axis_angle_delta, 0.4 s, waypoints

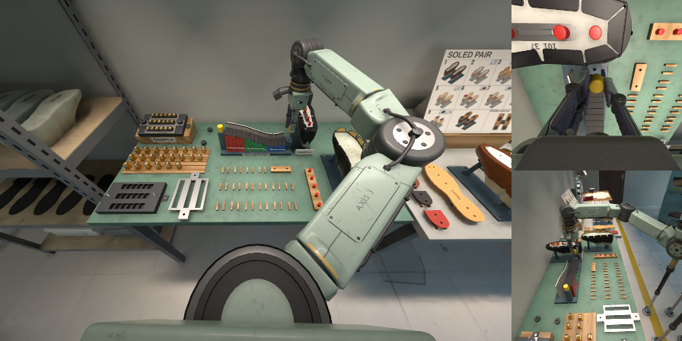R 802 -130 136, -1 1 -100, -100 -3 1, 21. Base. Head 1 50. Camera 233 2 542, 64 1 -77, 2 -100 0

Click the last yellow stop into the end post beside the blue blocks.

position: 0.5 -0.1 -0.5; rotation: -0.33 -0.94 -0.05 0.4; gripper: 1.2
base: 0.0 0.0 0.0
